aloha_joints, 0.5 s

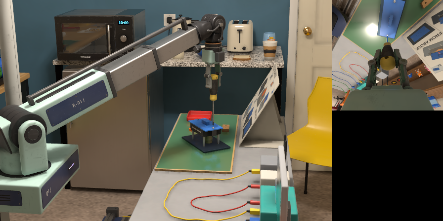R joints -47 107 177 175 1 -106 89, 576 576 276, 0 2 -100, 66 75 1, 32. Torso joints 580. Base. Camera 763 -1479 779, -17 94 -28, 98 17 -2
[-0.828, 1.863, 0.177, 0.175, 0.009, -1.850, 1.552, 0.33, 0.580, 0.000, 0.000, 0.000]

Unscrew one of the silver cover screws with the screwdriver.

[-0.829, 1.848, 0.175, 0.174, 0.005, -1.834, 1.827, 0.00, 0.580, 0.000, 0.000, 0.000]
